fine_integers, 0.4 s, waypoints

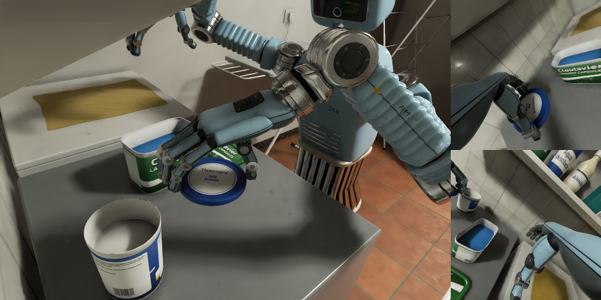R 553 -229 258, 0 0 -100, 100 0 0, 108, tips 16 9 119, 25 170 118, 7 170 118, -12 171 113, -28 167 91. L 683 158 162, -1 3 -100, -85 52 2, 107, tips 16 -27 127, 25 -149 127, 6 -151 128, -11 -145 122, -28 -147 107. Camera 891 444 434, -53 -65 -54, -79 61 4
55278,-22887,25781,22198,22220,-34,10800,1589,897,11887,2511,16998,11765,669,17035,11798,-1158,17107,11278,-2834,16710,9075,68291,15793,16177,-15363,27339,406,10673,1618,-2695,12651,2501,-14941,12679,632,-15095,12751,-1126,-14463,12212,-2798,-14715,10665

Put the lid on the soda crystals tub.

55269,-22872,25792,22203,22238,-27,10800,1599,879,11909,2502,16987,11764,659,17046,11822,-1147,17053,11289,-2876,16741,9046,78003,14688,16721,-20144,23796,462,10317,1619,-2827,12713,2474,-14621,12820,638,-15056,12722,-1128,-14494,12216,-2800,-14718,10661
